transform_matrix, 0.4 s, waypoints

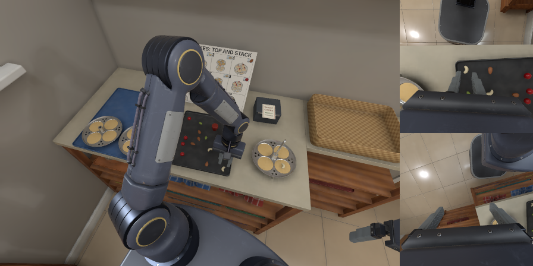R 243 -315 266, 0 0 -100, 0 100 0, 110. L 390 99 62, -17 -2 -98, -10 99 0, 26. Base. Head 27 54. Camera 37 33 740, 52 27 -81, 45 -89 0
right matrix: -1.000 0.000 -0.002 0.243 0.000 1.000 0.001 -0.315 0.002 0.001 -1.000 0.266; gripper: 0.110
left matrix: -0.980 -0.104 -0.172 0.390 -0.102 0.995 -0.021 0.099 0.173 -0.003 -0.985 0.062; gripper: 0.026
base: 0.000 0.000 0.000
head: 0.471 0.942

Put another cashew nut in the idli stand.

right matrix: -1.000 0.000 -0.001 0.243 0.000 1.000 0.001 -0.315 0.001 0.001 -1.000 0.266
left matrix: -0.980 -0.104 -0.171 0.382 -0.102 0.995 -0.018 0.098 0.172 0.000 -0.985 0.019
